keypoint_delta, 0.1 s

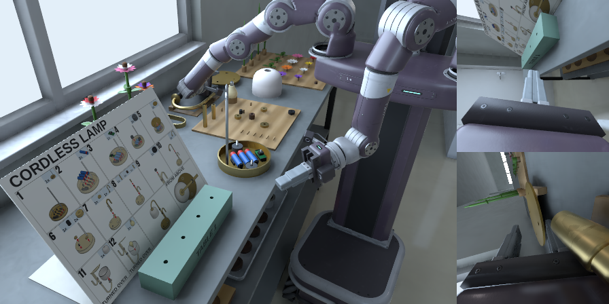R -58 584 1452, 41 21 89, -8 98 -19, 49. L 126 526 670, -88 28 -38, 26 96 10, 0. Base. Camera 1421, 0 55 84, 100 0 0

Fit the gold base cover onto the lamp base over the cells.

R500499500498514497500487502 L500500500 B500500500
